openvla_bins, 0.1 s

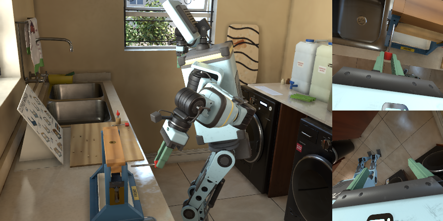R 96 -301 2106, -2 95 31, 25 -30 92, 110. L -20 158 992, -44 88 20, -22 -32 92, 21. Base. Camera 666, 3 -95 -31

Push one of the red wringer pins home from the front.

128 128 128 128 128 128 255 126 128 127 128 128 128 0 128 128 128
